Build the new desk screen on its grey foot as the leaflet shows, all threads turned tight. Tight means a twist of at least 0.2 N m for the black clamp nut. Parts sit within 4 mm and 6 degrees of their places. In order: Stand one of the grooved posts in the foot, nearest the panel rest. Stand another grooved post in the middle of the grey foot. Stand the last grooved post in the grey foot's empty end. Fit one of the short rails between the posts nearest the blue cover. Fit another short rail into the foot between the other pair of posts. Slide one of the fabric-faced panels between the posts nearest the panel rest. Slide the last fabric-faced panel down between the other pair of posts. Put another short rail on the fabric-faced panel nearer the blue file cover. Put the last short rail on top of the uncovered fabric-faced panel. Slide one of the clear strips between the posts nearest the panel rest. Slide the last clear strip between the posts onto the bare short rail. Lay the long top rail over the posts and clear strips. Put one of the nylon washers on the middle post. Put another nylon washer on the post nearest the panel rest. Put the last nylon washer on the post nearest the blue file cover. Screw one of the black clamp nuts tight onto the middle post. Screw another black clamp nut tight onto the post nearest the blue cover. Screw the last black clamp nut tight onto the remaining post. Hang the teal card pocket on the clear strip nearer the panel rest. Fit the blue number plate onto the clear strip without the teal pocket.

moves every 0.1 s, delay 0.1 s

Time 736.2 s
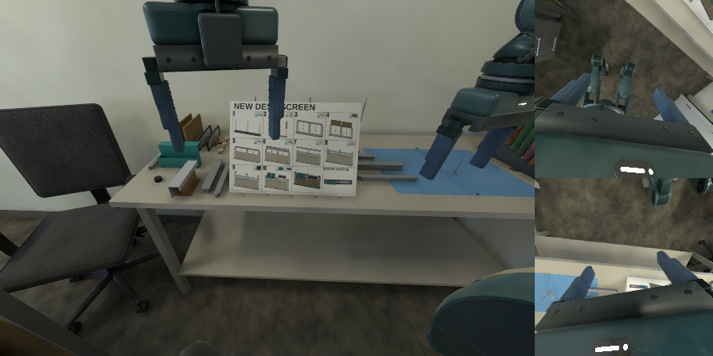C535 R581548323500600500405500470110e624513264 L489529309499600500596501529110e428486267 E483535

hold
R500498500 L500498500
R500494500e500494500 L500494500e500494500
R500487500e500487500 L500487500e500486500
R500481500e500480500 L500481500e500480500
R500476500e499477500 L500476500e501478500
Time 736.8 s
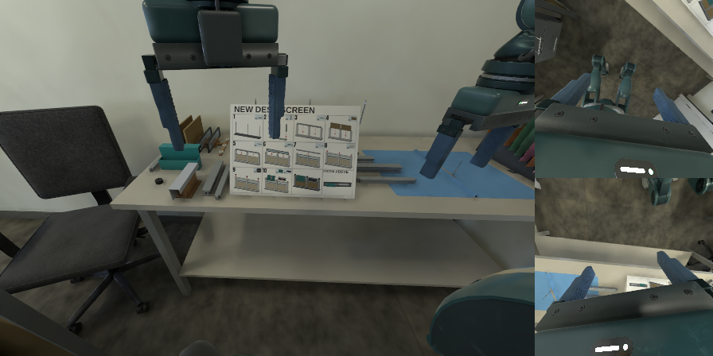C535 R581548323500600500405500470110e624514264 L489528309499600500596501529110e428487266 E483535

R500472500e499475500 L500473500e501478500
R500474500e499476500 L500474500e501478500
R500478500e500478500 L500478500e500478500
R500480500e500479500 L500480500e500478500
R500479500e500479500 L500479500e500478500
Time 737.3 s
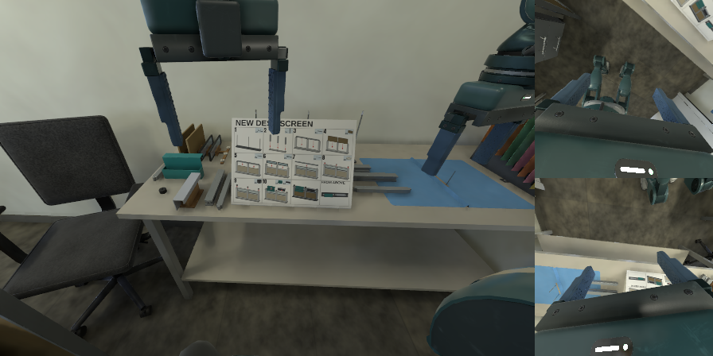C535 R581546323500600500405500470110e623513263 L489527309499600500596501529110e428487266 E483535

R500479500e500479500 L500479500e500479500
R500479500e500479500 L500479500e500479500
R500479500e500479500 L500479500e500479500
R500480500e500480500 L500480500e500479500
R500480500e500479500 L500479500e500479500
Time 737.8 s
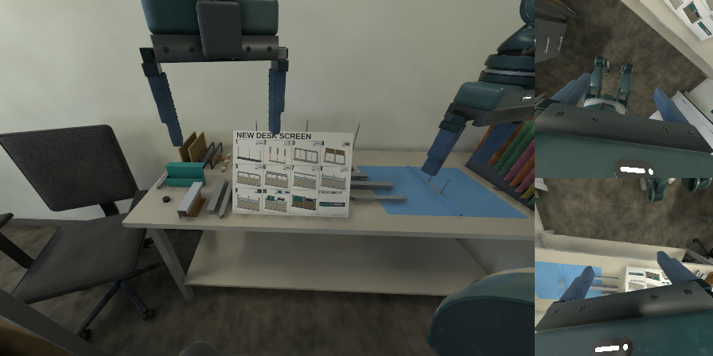C535 R581546323500600500405500470110e623513263 L489527309499600500596501529110e429487266 E483535

R500480500e500479500 L500479500e499479500
R500480500e500480500 L500480500e499479500
R500481500e501480500 L500481500e499479500
R500484500e502482500 L500485500e498479501
R500490500e501488500 L500491500e498486501
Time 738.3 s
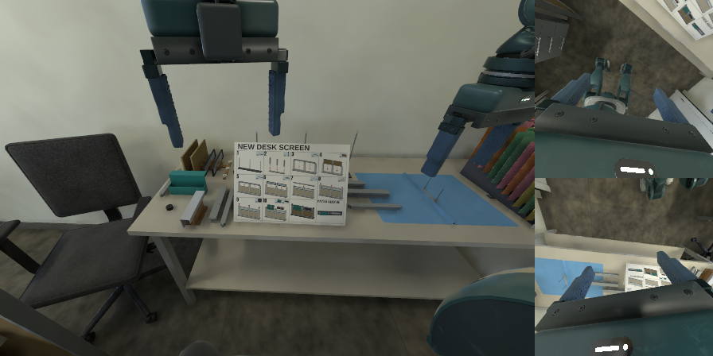C535 R581547323500600501405500470110e623513263 L489528309499600500596501529110e428487266 E483535

hold
hold
hold
hold
hold
B501499500
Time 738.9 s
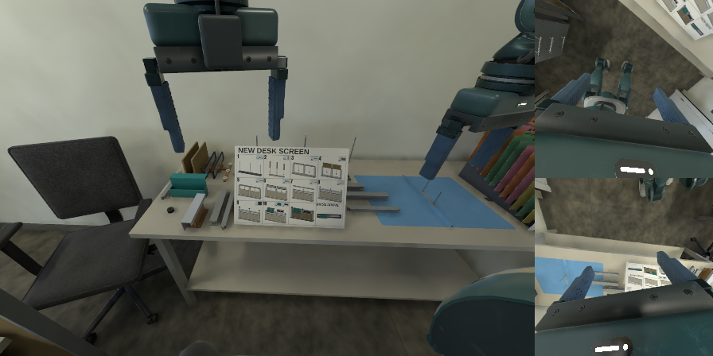C535 R581548323500600501405500470110e624513264 L489529309499600500596501529110e428486267 E483535

B507495499
B516489497
B527483495
B536477493
B544471492
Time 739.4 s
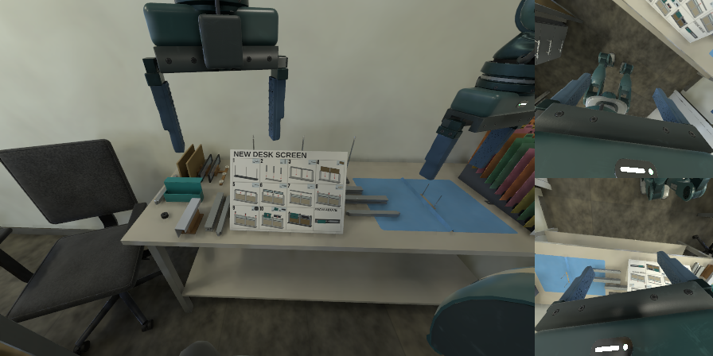C535 R581548323500600501405500470110e624513264 L489529309499600500596501529110e428486267 E483535

B550467491
B554464490
B555463490
B556463490
B555464490
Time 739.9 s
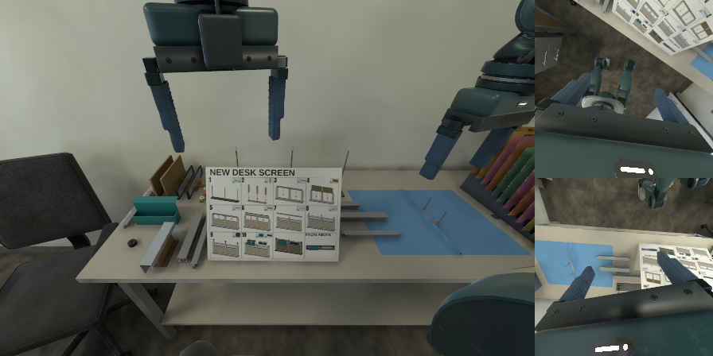C535 R581548323500600501405500470110e623513260 L489529309499600500596501529110e427486263 E483535

B551466491
B546469492
B540473493
B531480494
B523485495
